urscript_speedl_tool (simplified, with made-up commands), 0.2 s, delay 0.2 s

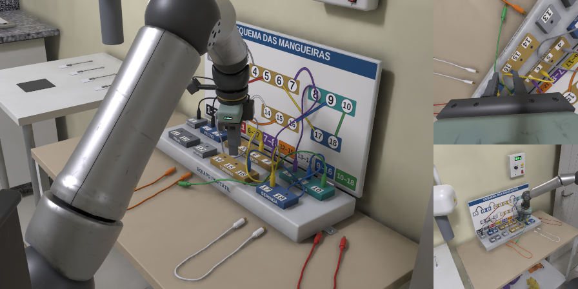R 46 497 1028, 7 99 15, 19 -16 97, 28. Base. Camera 639, 0 43 90, 100 -1 0

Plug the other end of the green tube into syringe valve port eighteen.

speedl(in_tool([0.151, -0.001, 0.082, 0.21, 0.34, 0.45]), a=5)
rq_move(189)
set_base([0.000, 0.000, 0.00])
